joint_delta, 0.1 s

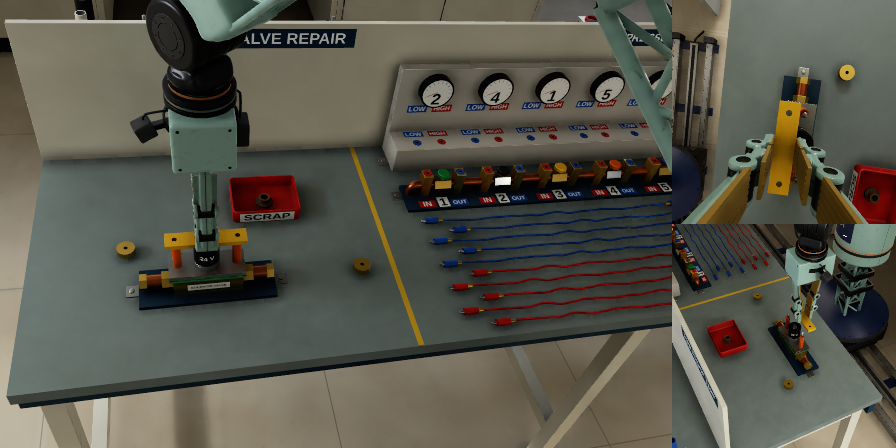R joints -40 43 92 0 45 -50, 677 538 167, 0 0 -100, 100 -1 0, 27. Torso joints 157. Camera 5 567 876, 66 -23 -71, -21 -97 12

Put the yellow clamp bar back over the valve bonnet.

R507508474497515495473
